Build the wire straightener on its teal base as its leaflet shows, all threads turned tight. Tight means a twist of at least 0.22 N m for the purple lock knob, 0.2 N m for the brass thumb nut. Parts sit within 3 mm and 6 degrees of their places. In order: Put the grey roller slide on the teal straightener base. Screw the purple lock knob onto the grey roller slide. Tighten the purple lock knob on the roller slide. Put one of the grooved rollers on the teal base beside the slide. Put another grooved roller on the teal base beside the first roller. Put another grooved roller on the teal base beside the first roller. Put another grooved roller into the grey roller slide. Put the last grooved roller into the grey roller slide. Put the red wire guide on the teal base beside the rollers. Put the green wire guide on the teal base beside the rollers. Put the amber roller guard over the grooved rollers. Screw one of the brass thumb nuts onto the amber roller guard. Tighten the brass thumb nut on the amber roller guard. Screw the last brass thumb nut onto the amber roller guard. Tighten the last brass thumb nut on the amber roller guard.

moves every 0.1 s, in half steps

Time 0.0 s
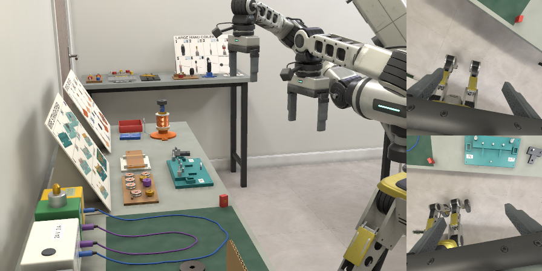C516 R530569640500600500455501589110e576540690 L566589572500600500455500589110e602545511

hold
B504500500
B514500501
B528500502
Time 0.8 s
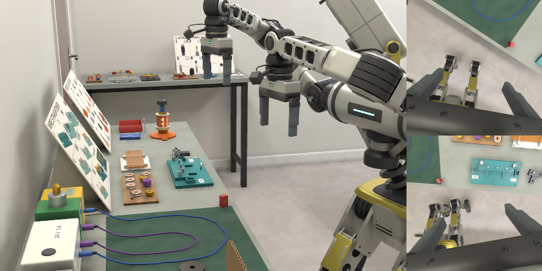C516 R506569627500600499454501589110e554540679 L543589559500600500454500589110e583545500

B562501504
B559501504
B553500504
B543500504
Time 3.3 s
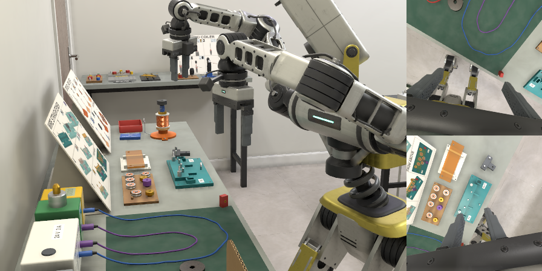C516 R481571659497599515572492569038e550535670 L516589544500600500453500588110e554545484

R508502596509574508500
R508504596509574508500
R509502593508572507500
R508502591508572507500
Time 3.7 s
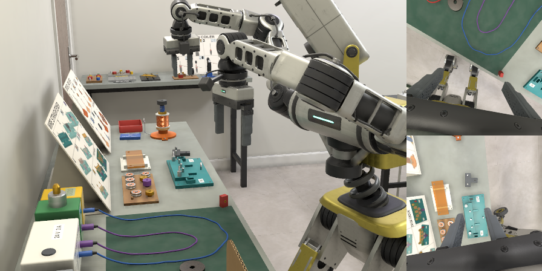C516 R482572679501598520598495521038e552534670 L516589544500600500453500588110e554545484

R509502590508572507500
R509504586509566506500
R507502567506552505500
R503502545505536504500
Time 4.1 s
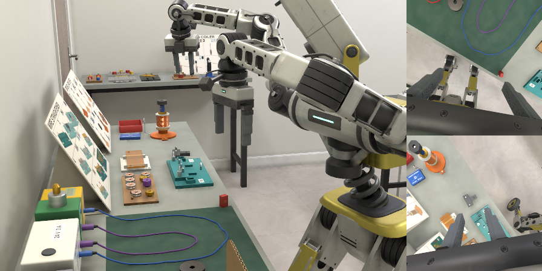C516 R484572695507597523597498477038e549534669 L516589544500600500453500588110e554545484

R502500523504520502500
hold
R498500501500500500500
hold
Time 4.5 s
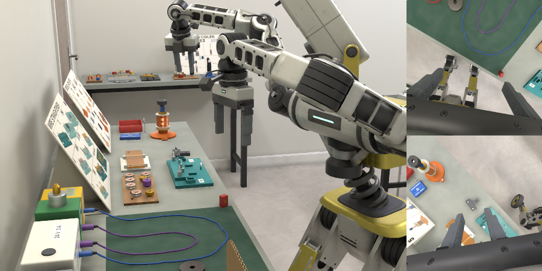C516 R484572699509597524593500464038e548534669 L516589544500600500453500588110e554545484

hold
R499520498497512502500
R499542498496526505500
R497568502494542509500
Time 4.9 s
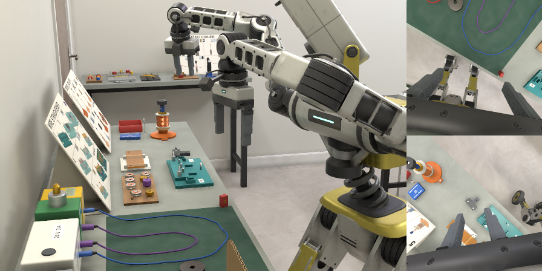C516 R484575699509597522591501459038e548535670 L516589544500600500453500588110e554545484

R497586502493554510500
R496598501491562512500
R496600501491566512500
R494600502492566513500e498522514
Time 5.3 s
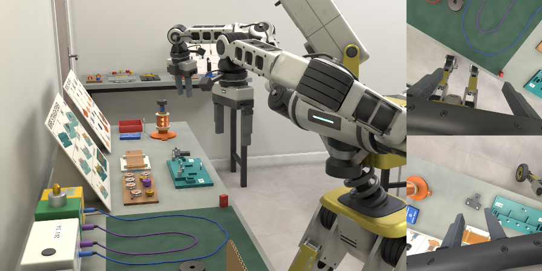C516 R483597700509599511562503422038e548542674 L516589544500600500453500588110e554545484

R494598502492566513500
R494592499492566513500
R494586499491564512500
R496580501493550510500
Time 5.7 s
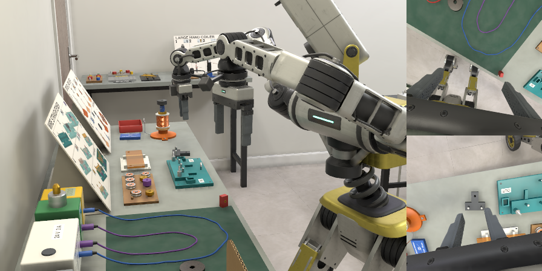C516 R482617700503600502518502402038e547546677 L516589544500600500453500588110e554545484

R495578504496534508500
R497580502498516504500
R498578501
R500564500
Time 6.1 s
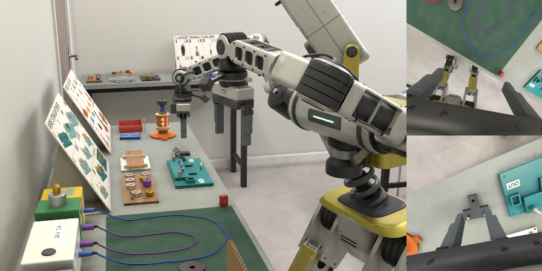C516 R481634700500600500503500400038e545552679 L516589544500600500453500588110e554545484

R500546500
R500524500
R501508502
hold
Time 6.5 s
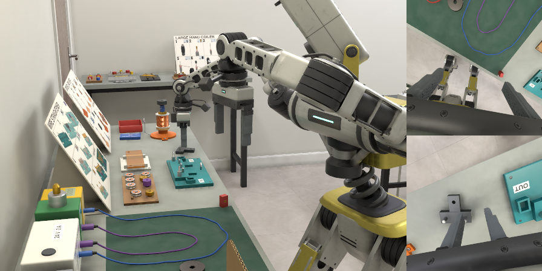C516 R481640700500600500503500400038e543554679 L516589544500600500453500588110e554545484

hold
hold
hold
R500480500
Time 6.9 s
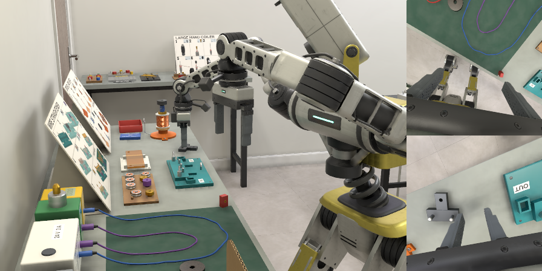C516 R481640700500600500503500400038e543554679 L516589544500600500453500588110e554545484

R502460506500502497500
R514456532499516486500
R525468561498528477500
R529496576496532471500
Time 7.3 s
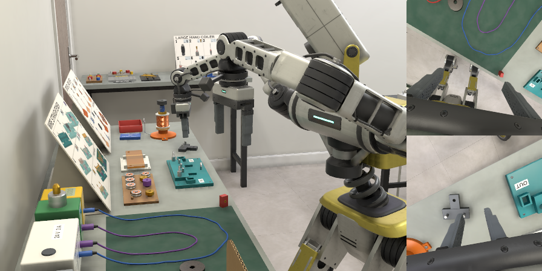C516 R484632707509600499493500400038e541554679 L516589544500600500453500588110e554545484

R527520570497530472500
R518538541500520483500
R508540514
R501526502
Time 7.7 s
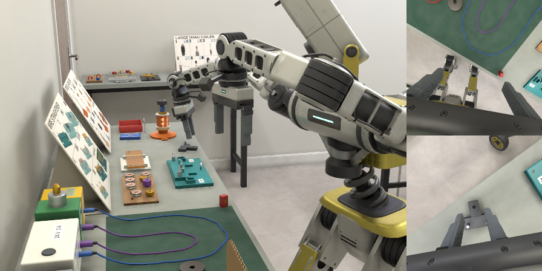C516 R488638717521598495478500403038e532563679 L516589544500600500453500588110e554545484

R500510500500500500500
hold
R500500500
R500504500
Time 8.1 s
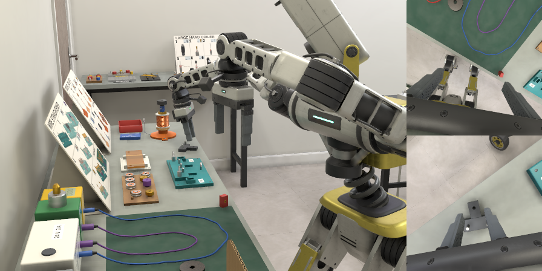C516 R488640716521598495478500403038e532564679 L516589544500600500453500588110e554545484

R500520500
R500538500
R500544500
R500542500
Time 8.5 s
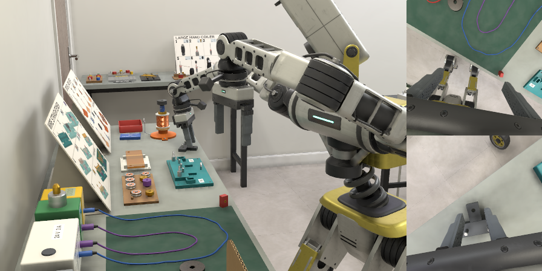C516 R488645716521598495478500403038e530567679 L516589544500600500453500588110e554545484

R500524500
R500510500500498500500
hold
R500500500
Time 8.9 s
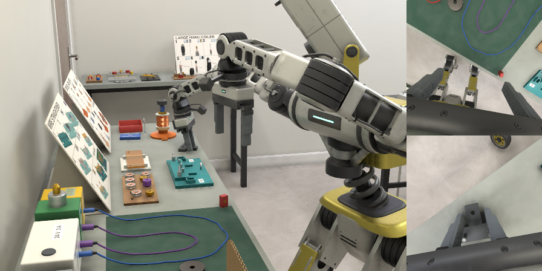C516 R488649717521598495478500402038e530569679 L516589544500600500453500588110e554545484

R500500500500500500462
hold
hold
hold
R500496500
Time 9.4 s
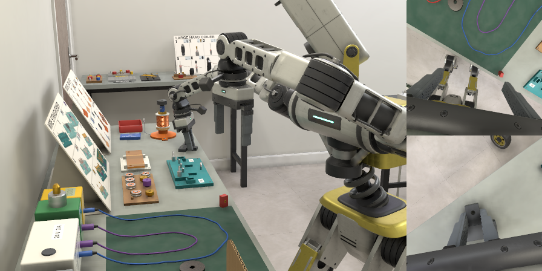C516 R488649717521598495478500402024e530569679 L516589544500600500453500588110e554545484

R500478500
R500456500
R501430492
R502416476
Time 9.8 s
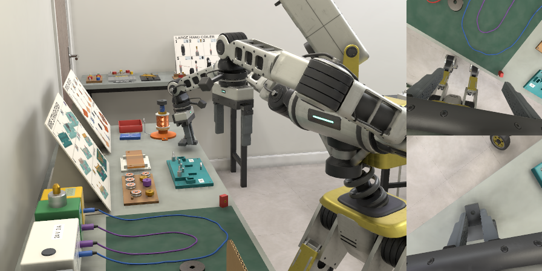C516 R488641716521598495478500402024e532564679 L516589544500600500453500588110e554545484

R505428446500492500500e543438498
R508456417500484500500
R510480398500480500500
R512494394497482500500
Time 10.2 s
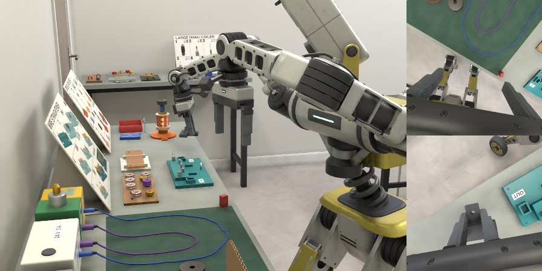C516 R490631700522598498488501401024e541551678 L516589544500600500453500588110e554545484

R510500393497482500500
R509500394498482501500
R509498394500482500500
R510500396500482500500
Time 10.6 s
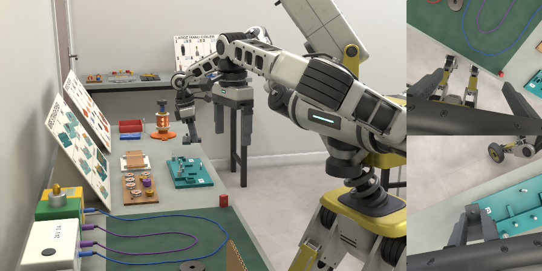C516 R492631678522598501501501400024e545544675 L516589544500600500453500588110e554545484

R510502396497480500500
R511504400497480500500
R508508412500484500500
R505514429500490500500e482514503
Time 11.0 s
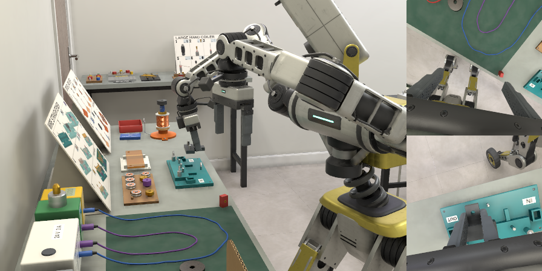C516 R494632657522598504515501401024e543542674 L516589544500600500453500588110e554545484

R504524458
R503530480
R501522494
hold
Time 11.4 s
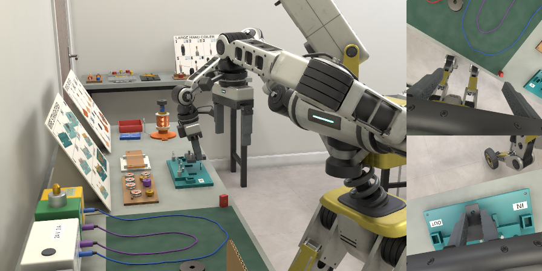C516 R495637651522597504517500401024e539546675 L516589544500600500453500588110e554545484

hold
R500498500
hold
R500502500
R499506498
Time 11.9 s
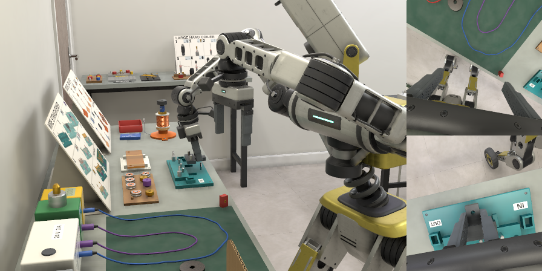C516 R495638651522597504517500401024e539546675 L516589544500600500453500588110e554545484

R497510500
R498510501
R500510500
R502508499
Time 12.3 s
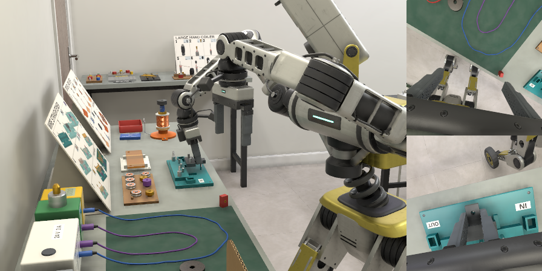C516 R495640651522598504517500401024e538547675 L516589544500600500453500588110e554545484

R502508499
R500510500
R500510500
R500508500
